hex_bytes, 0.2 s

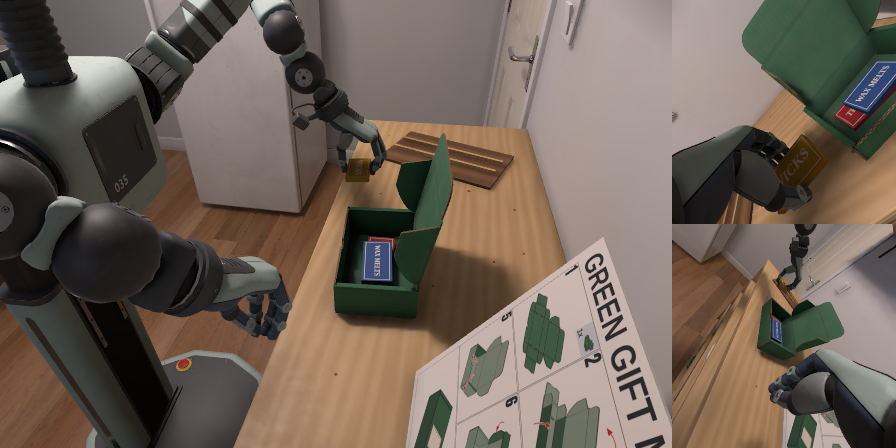R -101 368 310, 8 100 -3, 67 -3 75, 0, tips 11 37 104, 18 41 105, 4 43 106, -11 42 102. L 33 412 727, 0 100 0, -99 0 13, 40, tips 13 -10 105, 18 -62 105, 3 -62 106, -10 -63 102. Base. Camera 1399, -2 60 80, 100 4 0

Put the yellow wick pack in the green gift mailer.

7F57D38047F9802801FFF80080080080080080080080080080080080082680E7F28037F8800B158008008008008008008008008008008008007FE7F97FE
